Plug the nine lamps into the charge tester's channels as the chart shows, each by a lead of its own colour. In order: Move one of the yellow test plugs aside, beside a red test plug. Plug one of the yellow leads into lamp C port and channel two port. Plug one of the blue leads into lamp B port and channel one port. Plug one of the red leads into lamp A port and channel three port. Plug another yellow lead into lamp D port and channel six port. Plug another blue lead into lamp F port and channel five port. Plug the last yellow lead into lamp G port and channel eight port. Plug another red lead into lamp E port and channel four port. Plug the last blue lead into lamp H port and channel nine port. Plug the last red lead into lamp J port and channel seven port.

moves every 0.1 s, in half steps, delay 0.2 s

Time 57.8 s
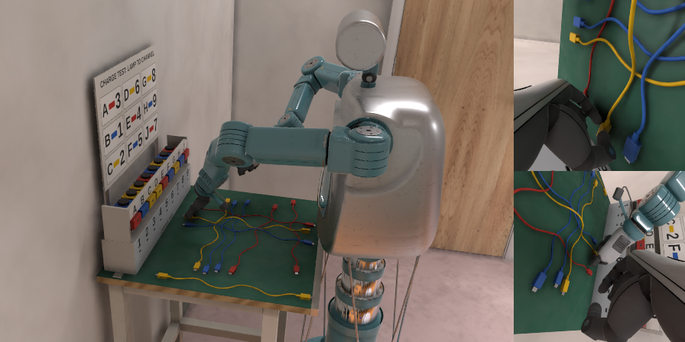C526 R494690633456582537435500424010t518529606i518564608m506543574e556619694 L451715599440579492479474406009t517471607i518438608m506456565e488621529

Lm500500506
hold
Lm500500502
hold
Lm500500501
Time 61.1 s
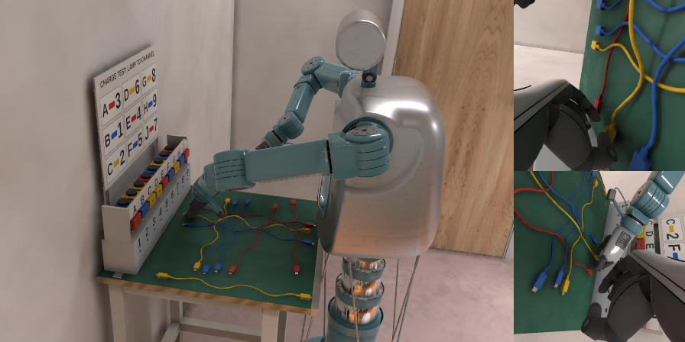C526 R494690633456582537435500424010t518529606i518564608m506543574e556619694 L451712603444581515474500404010t517471606i518435608m506457574e487632516

L500494498
L500498500
hold
hold
hold
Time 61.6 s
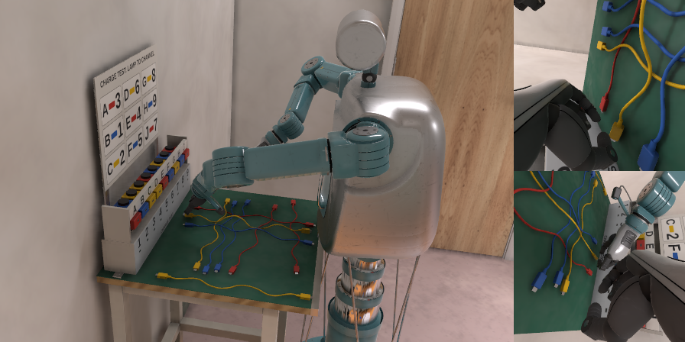C526 R494690633456582537435500424010t518529606i518564608m506543574e556619694 L451710603444581515474500404010t517471606i518435608m506457574e486630515

hold
hold
hold
hold
hold
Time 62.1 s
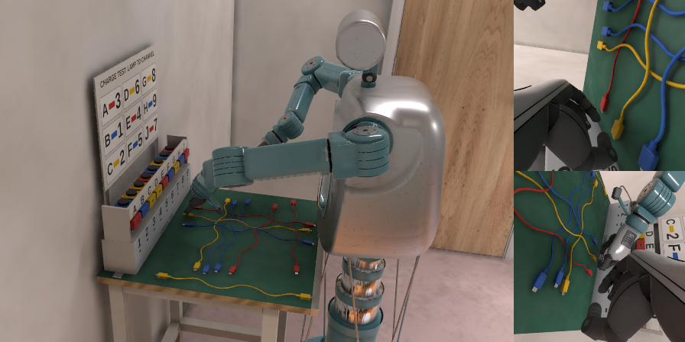C526 R494690633456582537435500424010t518529606i518564608m506543574e556619694 L451710603444581515474500404010t517471606i518435608m506457574e487630515

R500500498 L509488496
L519476490
R499502496 L526464477
R499502496 L532462466
R499502494 L535462449500490498500
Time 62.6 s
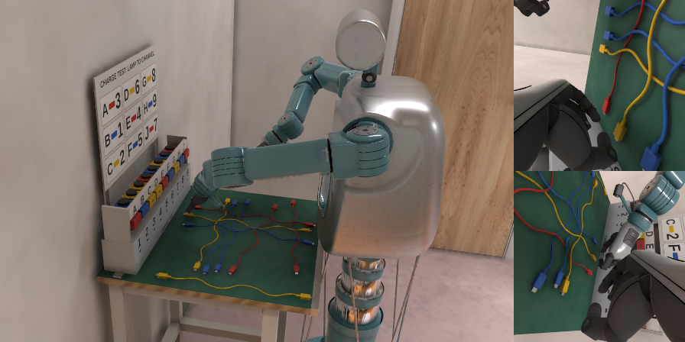C526 R494690632456582537435500424010t518529606i518564608m506543574e555619694 L454707601444581515474500404010t517471606i518435608m506457574e486629510

R499502494 L535466437500480498500
R499502494 L531476435500470500500
R499502494 L524486441500466500500
R499502494 L519492448500462500500
R499502494 L517494450498462500500e513522473
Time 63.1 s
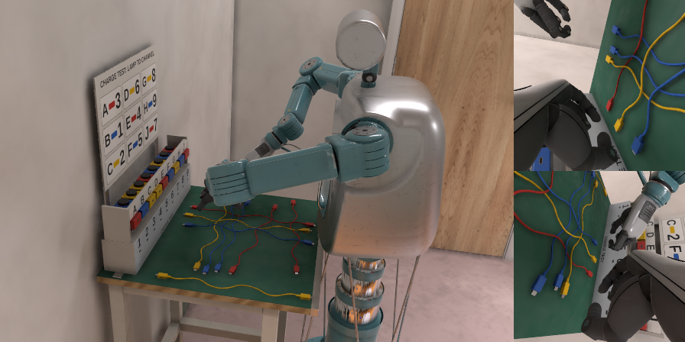C526 R494691631456582537435500424010t518529606i518564608m506543574e554619694 L462698587443582506489500401010t517471606i518435608m506457574e488633491

R499502494 L515496450498462500500e510518480
R499502492 L515496450500462500500e511518482
R499504492 L516496452500460500500
R499504492 L514496453500460500500
R499504492 L514496453500462500500
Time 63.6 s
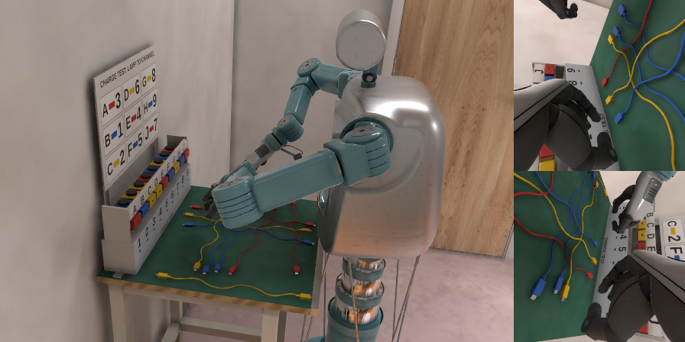C526 R494691629456582537435500424010t518529606i518564608m506543574e551620692 L467697573444582487523500403010t517471606i518435608m506457574e491638485

R499502492 L514496453498462500500
R499502492 L514496453498462500500
R499502492 L514496453498462500500
R499504492 L513496451500462500500e504510499
R499504492 L514496453500462500500e504508499
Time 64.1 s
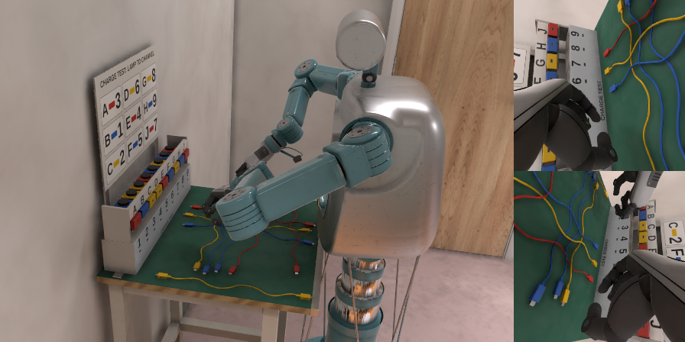C526 R493692627456582537435500424010t518529606i518564608m506543574e549621691 L470696559452582468555500417010t517471606i518435608m506457574e494643483

R499502492 L513496451498462500500
R499502494 L513496451498462500500
R499504494 L513496451498462500500
R497502494 L514496453500464498500
R497502494500498500500 L512496455500468500500
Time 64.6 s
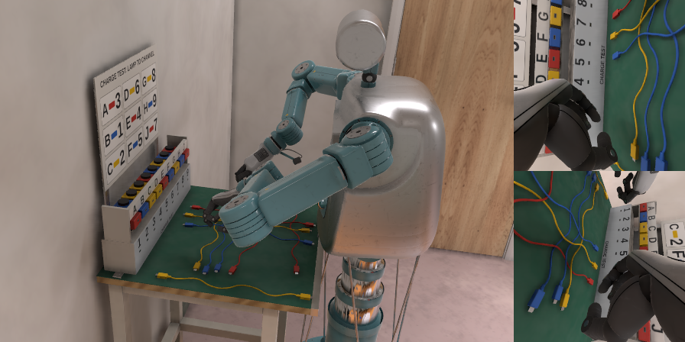C526 R493693625456582537435500424010t518529606i518564608m506543574e547622690 L474694546466582454580500440010t517471606i518435608m506457574e496646482

R499502494 L511498459498472500500
L508496468498478500500
R499500496 L506498477498482500500
L504498487500490500500
L501500496
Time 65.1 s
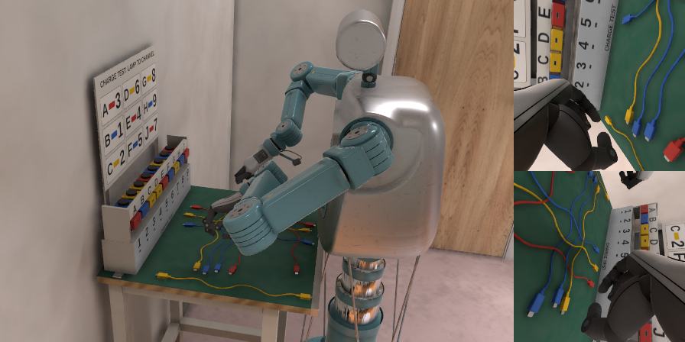C526 R493693624456582537436500423010t518529606i518564608m506543574e546623689 L478693535479582447593500462010t517471606i518435608m506457574e498648480

hold
hold
hold
B499500504
B498500517
B497500534
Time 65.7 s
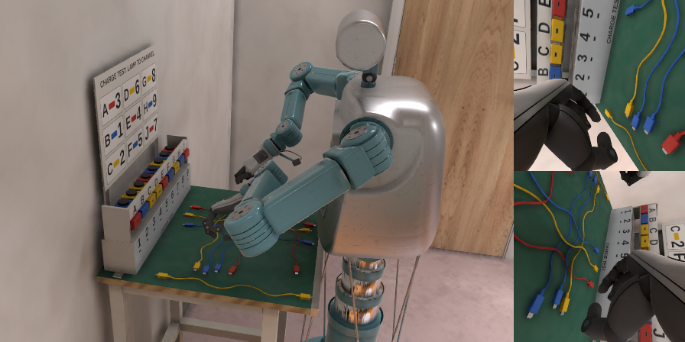C526 R492693623456582537436500423010t518529606i518564608m506543574e545623689 L478693534480582446594500465010t517471606i518435608m506457574e499649479

B495501549
B494501560
B493501564
B494500563
B494500556
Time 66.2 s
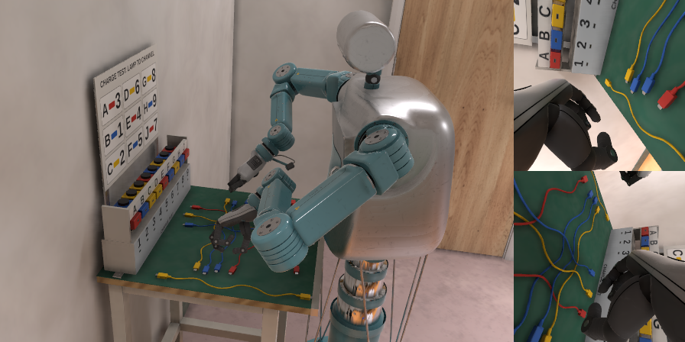C526 R485693604450582528451500413010t518529606i518564608m506543574e525623679 L488693513491582443599500483010t517471606i518435608m506457574e518649464

B495501544
B497501528
hold
hold
R500502502
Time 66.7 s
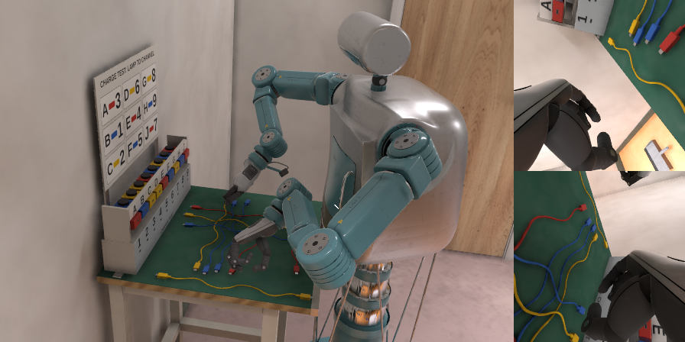C526 R483693589446582521464500407010t518529606i518564608m506543574e511623668 L498693499498582443600500497010t517471606i518435608m506457574e534649455

hold
hold
hold
R498500498
R494500485 L502500502500496500500e477472505
R490502470500498500500 L502500498500488500500e456442510
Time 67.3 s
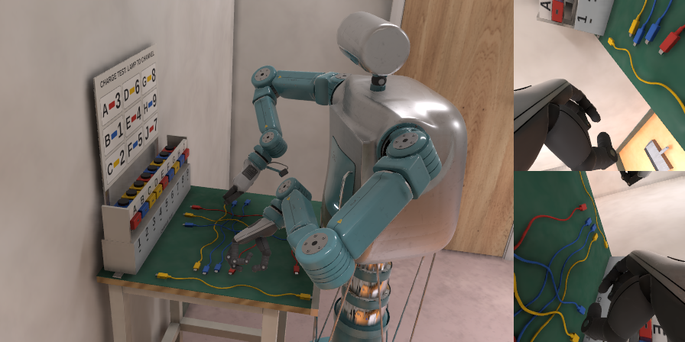C526 R482694590447582521464500407010t518529606i518564608m506543574e511623668 L497693500498582443600500497010t517471606i518435608m506457574e534649455

R483502453500496500500 L503500494500480500500e449432519
R478502440500494500500 L505502495500474500500e450434525
R472502425500492500500 L509502495500470498500e452434536
R468502415500492500500 L515502496500466498500e458440540
R465504406500492500500 L520504499500462500500e463454543
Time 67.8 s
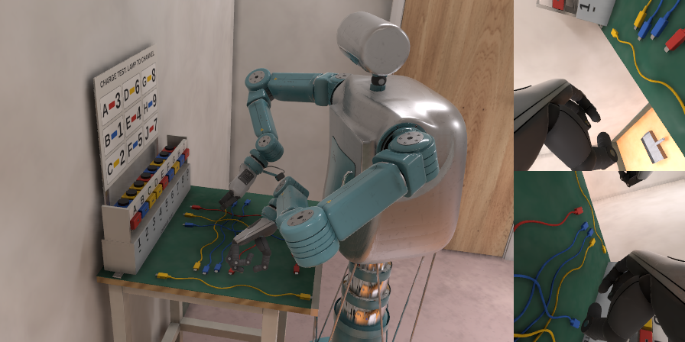C526 R478694578446582519467500406010t518529606i518564608m506543574e502624657 L499694499507582443599500512010t517471606i518435608m506457574e522633460

R466504400500492500500 L526506502500460500500e470466542
R464504400500492500500 L532506505500458500500e476476541
R464502400498492500500 L535508507500460500500e481484536
R464502400498490500500 L539510508500460500500e485492532
R464504402500490502500 L539510508500460500500e490498525
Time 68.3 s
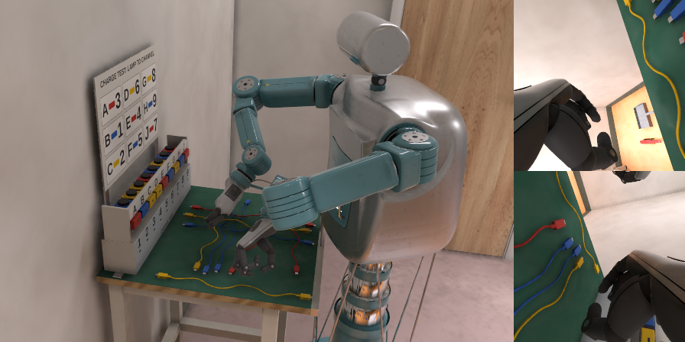C526 R469695553445582516473501404010t518529606i518564608m506543574e493625633 L506695500526582449589500545010t517471606i518435608m506457574e515624471

R459508405500490502500 L539510508500460498500e491496523
R452516410498492500500 L539512508500460498500e491490523
R442530427498494500500 L537510507500460500500e491484521
R437542448 L538510505500460500500e493484519
R439548473500496500500 L540510506500460500500e497498506
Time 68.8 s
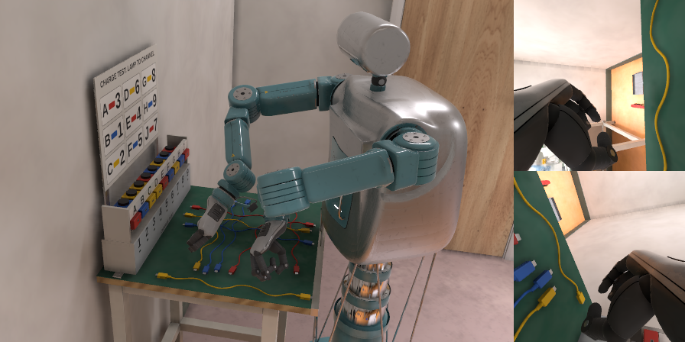C526 R458698528444582511480500402010t518529606i518564608m506543574e493626610 L517698502542582461567500574010t517471606i518435608m506457574e512622477

R445546490 L540512506500460500500e503512496
R456540500 L539516508500462498500e503514496
R467528501 L539522508500464498500e502510500
R484516502 L535528507500468500500e502516500
R494506501 L529534506500472500500e505524497
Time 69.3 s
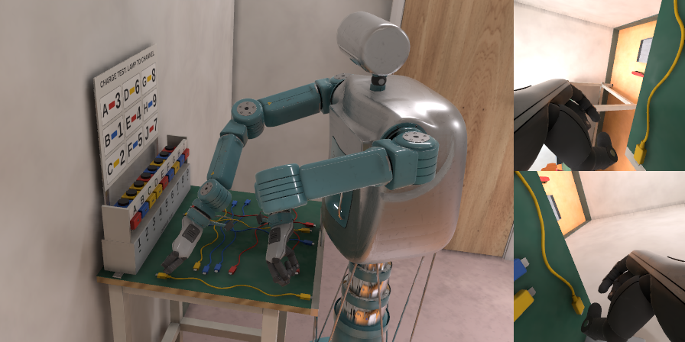C526 R444709523444582511482501402010t518529606i518564608m506543574e496633600 L528702504553582478537500593010t517471606i518435608m506457574e512624478

L523536507500478500500
L517532507500484500500
L512520504
hold
L500500500
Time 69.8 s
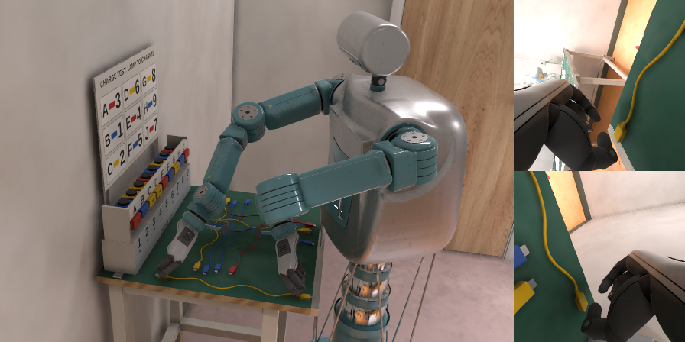C526 R443710523444582510482500402010t518529606i518564608m506543574e496633600 L535710507557582489518501598010t517471606i518435608m506457574e513630478

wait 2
R502510500 L498510502502500500500
R502520502 L498520502
R502528502 L500526502
R500526500500500502500 L498526502500502500500
R502524500 L500524500
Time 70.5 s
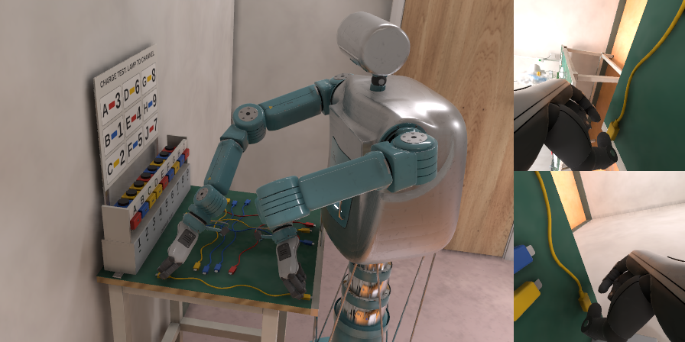C526 R443713523444582510482500402010t518529606i518564608m506543574e497636600 L534713507557582490518500598010t517471606i518435608m506457574e514632479

R500516500 L500518500
R500510500e506516501 L500510500
Re506514503
hold
hold
